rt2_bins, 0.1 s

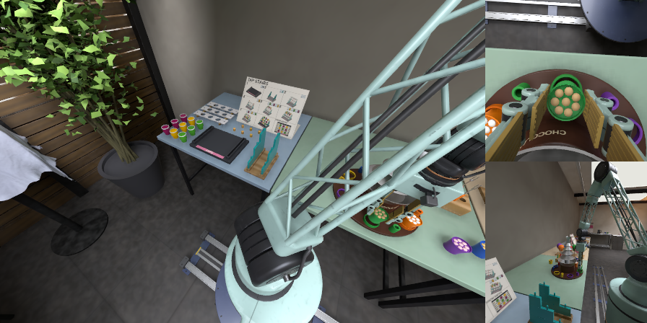R -288 -375 849, 0 1 -100, 100 -8 0, 50. Base. Camera 21 141 1443, 35 -59 -73, -86 -51 0

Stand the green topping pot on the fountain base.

0 128 128 128 128 128 128 186 128 128 128
